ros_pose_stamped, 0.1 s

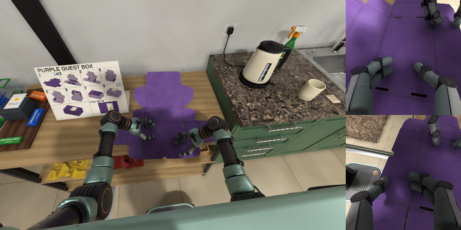R 432 -79 821, -2 70 -72, 97 18 15, 43, tips 0 -40 149, 12 19 143, -12 22 143. L 537 55 830, 10 -68 -72, -99 0 -14, 43, tips 0 31 145, 12 -30 147, -12 -30 146. Base. Head -7 54. Camera 123 -8 1532, 58 -7 -81, -12 -99 0
right_pose: {position: {x: 0.4318, y: -0.0791, z: 0.8206}, orientation: {x: -0.570, y: -0.730, z: -0.292, w: 0.239}}
right_gripper: {position: 0.0430}
right_thumb: {thumb_x: 0.0000, thumb_y: -0.0397, thumb_z: 0.1493}
right_index: {index_x: 0.0115, index_y: 0.0185, index_z: 0.1426}
right_middle: {middle_x: -0.0115, middle_y: 0.0225, middle_z: 0.1426}
left_pose: {position: {x: 0.5373, y: 0.0548, z: 0.8302}, orientation: {x: 0.637, y: -0.675, z: 0.306, w: 0.213}}
left_gripper: {position: 0.0432}
left_thumb: {thumb_x: 0.0000, thumb_y: 0.0306, thumb_z: 0.1453}
left_index: {index_x: 0.0115, index_y: -0.0296, index_z: 0.1466}
left_middle: {middle_x: -0.0115, middle_y: -0.0298, middle_z: 0.1464}
base: {forward: 0.0000, left: 0.0000, turn_left: 0.000}
head: {pan: -0.121, tilt: 0.942}

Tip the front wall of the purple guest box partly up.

right_pose: {position: {x: 0.4292, y: -0.0817, z: 0.8117}, orientation: {x: -0.570, y: -0.733, z: -0.282, w: 0.240}}
right_gripper: {position: 0.0402}
right_thumb: {thumb_x: 0.0000, thumb_y: -0.0387, thumb_z: 0.1493}
right_index: {index_x: 0.0115, index_y: 0.0215, index_z: 0.1446}
right_middle: {middle_x: -0.0115, middle_y: 0.0225, middle_z: 0.1446}
left_pose: {position: {x: 0.5383, y: 0.0545, z: 0.8295}, orientation: {x: 0.637, y: -0.675, z: 0.306, w: 0.213}}
left_gripper: {position: 0.0440}
left_thumb: {thumb_x: 0.0000, thumb_y: 0.0316, thumb_z: 0.1451}
left_index: {index_x: 0.0115, index_y: -0.0298, index_z: 0.1467}
left_middle: {middle_x: -0.0115, middle_y: -0.0299, middle_z: 0.1465}
base: {forward: 0.0001, left: -0.0001, turn_left: 0.000}
